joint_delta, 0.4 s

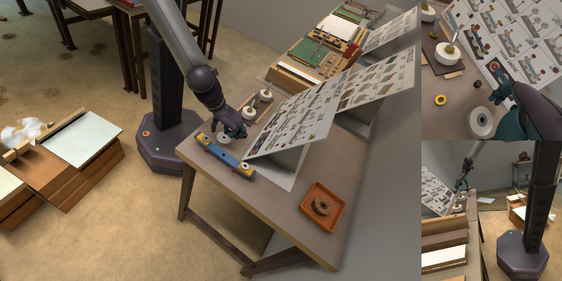R joints 65 94 46 83 -36 17 -71, 519 -147 873, 0 0 -100, 74 67 0, 69, tips 15 5 125, 24 89 125, 7 90 126, -10 40 66, -21 39 60. Torso joints 932. Base. Camera 790 -553 1412, -39 49 -78, 62 77 17

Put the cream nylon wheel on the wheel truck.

R493537499468494499484501t500500500i500500500m500500500r500500500l500500499 B500500500
